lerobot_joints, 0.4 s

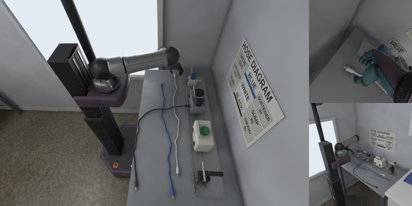R joints -17 90 58 83 56 -72 -61, 461 411 59, 0 0 -100, 100 -5 0, 50, tips 15 14 124, 21 79 125, 4 80 125, -13 80 122, -27 82 109. Torso joints 856. Base. Camera 364 -591 975, -6 60 -80, 100 5 -4
{"j1.pos": -17.4, "j2.pos": 90.4, "j3.pos": 58.5, "j4.pos": 82.9, "j5.pos": 55.8, "j6.pos": -72.0, "j7.pos": -61.3, "grip.pos": 52, "thumb_x.pos": 15.2, "thumb_y.pos": 14.2, "thumb_z.pos": 124.1, "index_x.pos": 20.7, "index_y.pos": 79.4, "index_z.pos": 125.0, "middle_x.pos": 3.8, "middle_y.pos": 79.7, "middle_z.pos": 125.4, "ring_x.pos": -12.6, "ring_y.pos": 79.9, "ring_z.pos": 121.7, "little_x.pos": -27.5, "little_y.pos": 82.0, "little_z.pos": 109.5, "t1.pos": 856.4, "forward.pos": 0.0, "left.pos": 0.0, "turn_left.pos": 0.0}

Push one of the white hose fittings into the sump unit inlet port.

{"j1.pos": -18.2, "j2.pos": 91.0, "j3.pos": 58.0, "j4.pos": 81.9, "j5.pos": 54.8, "j6.pos": -70.3, "j7.pos": -62.0, "grip.pos": 53, "thumb_x.pos": 15.4, "thumb_y.pos": 14.5, "thumb_z.pos": 124.1, "index_x.pos": 20.5, "index_y.pos": 80.0, "index_z.pos": 125.3, "middle_x.pos": 3.8, "middle_y.pos": 79.0, "middle_z.pos": 125.0, "ring_x.pos": -12.4, "ring_y.pos": 80.2, "ring_z.pos": 122.0, "little_x.pos": -27.1, "little_y.pos": 82.0, "little_z.pos": 109.7, "t1.pos": 856.5, "forward.pos": -0.1, "left.pos": 0.1, "turn_left.pos": 0.0}
